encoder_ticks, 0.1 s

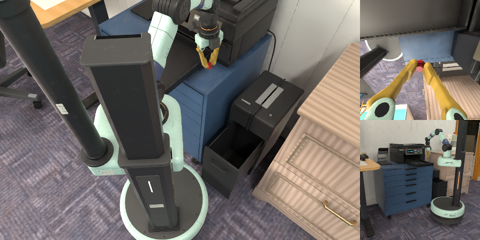R joints 37 32 90 -5 58 -58, 310 -212 754, -5 -7 -100, 41 -91 4, 15. Torso joints 528. Camera -398 -83 1388, 58 -1 -81, -5 -100 -2
2470,2407,3078,1986,2706,1384,15,528

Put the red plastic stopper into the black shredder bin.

2578,2405,3082,1990,2687,1386,0,528
